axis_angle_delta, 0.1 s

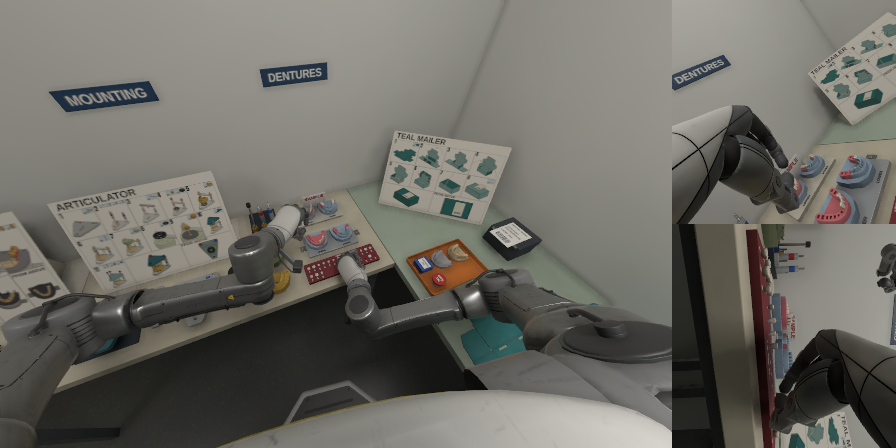R 525 -178 865, 60 -57 -56, 79 53 31, 0, tips 18 42 123, 19 61 124, 7 47 75, -10 45 67. L 575 -19 1023, 45 -26 -85, -74 44 -52, 0, tips 18 -39 122, 19 -63 124, 7 -47 80, -11 -43 71. Base. Head -12 48. Camera 132 -17 1526, 65 -14 -75, -21 -98 0

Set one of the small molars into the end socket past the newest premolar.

right position: 0.0 -0.2 -0.1; rotation: -0.79 -0.25 0.57 16.8; thumb: 0.0 0.3 -0.1; index: 0.0 -0.2 -0.1; middle: 0.0 0.0 0.0; ring: 0.0 0.0 0.0
left position: 0.0 0.0 0.0; thumb: 0.0 0.0 0.0; index: -0.1 0.0 0.0; middle: 0.0 0.0 0.0; ring: 0.0 0.0 0.1
base: 0.0 0.0 0.0
